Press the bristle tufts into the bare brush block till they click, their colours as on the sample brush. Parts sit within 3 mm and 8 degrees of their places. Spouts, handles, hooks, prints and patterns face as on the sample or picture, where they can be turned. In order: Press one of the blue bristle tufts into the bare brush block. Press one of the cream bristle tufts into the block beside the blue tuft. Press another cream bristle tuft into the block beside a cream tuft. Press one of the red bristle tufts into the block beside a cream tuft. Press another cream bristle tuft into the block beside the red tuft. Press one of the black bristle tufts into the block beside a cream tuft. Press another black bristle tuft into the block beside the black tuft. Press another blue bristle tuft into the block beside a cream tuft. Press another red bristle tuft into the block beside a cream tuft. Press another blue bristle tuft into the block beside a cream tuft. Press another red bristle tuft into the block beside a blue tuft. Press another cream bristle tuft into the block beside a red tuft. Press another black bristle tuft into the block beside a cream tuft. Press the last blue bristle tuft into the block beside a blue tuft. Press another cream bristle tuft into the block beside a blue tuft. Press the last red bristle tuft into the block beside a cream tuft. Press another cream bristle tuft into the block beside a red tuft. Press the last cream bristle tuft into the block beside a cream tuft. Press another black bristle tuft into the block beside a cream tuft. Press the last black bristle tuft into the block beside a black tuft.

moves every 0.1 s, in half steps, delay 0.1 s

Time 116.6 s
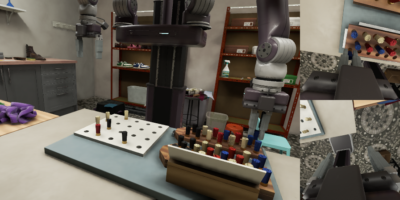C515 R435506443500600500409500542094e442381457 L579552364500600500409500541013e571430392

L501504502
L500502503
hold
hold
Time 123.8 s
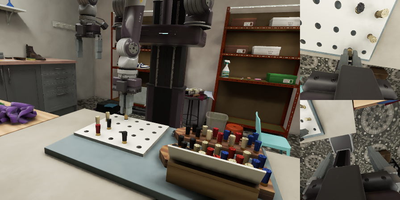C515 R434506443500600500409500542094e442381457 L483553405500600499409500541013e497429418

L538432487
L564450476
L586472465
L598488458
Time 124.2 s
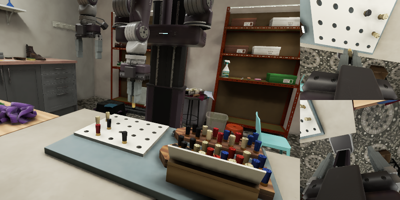C515 R434506444500600500409500542094e442381457 L491541401500600500409500541013e504416416

L602496457
L604500459
L604500459
L604500459
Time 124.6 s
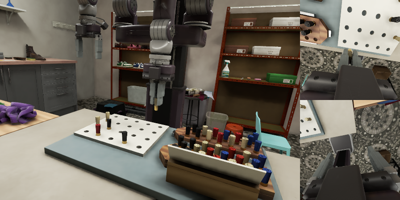C515 R435506443500600500409500542094e442381457 L512540392500600500409500541013e517414407

L604498459
L605500458
L604500456
L602500457
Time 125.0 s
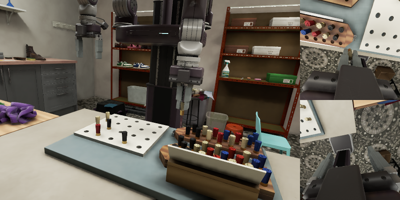C515 R435506443500600500409500542094e442381457 L533540384499600500409499541013e534414400

L602498457
L604498459
L604500459
L604502459
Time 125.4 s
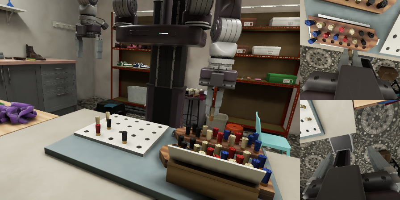C515 R435506443500600500409500542094e442381457 L553540375499600500409499541013e551415396

L592512463
L572526472
L547536483
L526538491
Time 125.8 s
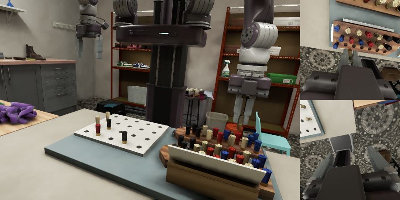C515 R435506443500600500409500542094e442381457 L570544368499600500409499541013e564420394

L510530497
L503514500
hold
hold
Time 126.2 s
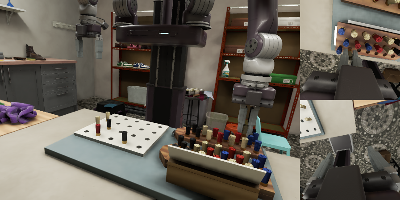C515 R435506443500600500409500542094e442381457 L572549367500600500409500541013e566426393

hold
L500504503
L500510503
L500514503
L500514503
